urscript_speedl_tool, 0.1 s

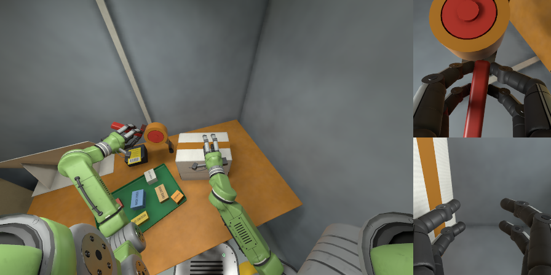R 10 488 410, -18 6 98, -1 -100 6, 55, tips 19 -37 147, 18 33 147, -18 33 147, -18 -34 147. L -336 479 458, 36 34 87, -41 89 -18, 15, tips 18 15 145, 18 -16 147, -18 -18 147, -18 13 144. Base. Head 0 48. Camera 806, 0 74 67, 100 0 0

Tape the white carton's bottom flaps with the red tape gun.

speedl(in_tool([-0.008, 0.015, 0.004, 0.09, 0.12, -0.22]), a=5) # right
rq_move(159) # right
set_thumb([0.000, 0.000, 0.000]) # right
set_index([0.000, 0.000, 0.000]) # right
set_middle([0.000, 0.000, 0.000]) # right
set_ring([0.000, 0.000, 0.000]) # right
speedl(in_tool([-0.004, 0.010, -0.008, -0.22, -0.11, -1.22]), a=5) # left
rq_move(255) # left
set_thumb([0.000, 0.000, 0.000]) # left
set_index([0.000, 0.000, 0.000]) # left
set_middle([0.000, 0.000, 0.000]) # left
set_ring([0.000, 0.000, 0.000]) # left
set_base([0.000, 0.000, 0.00])
set_head([0.00, 0.00])
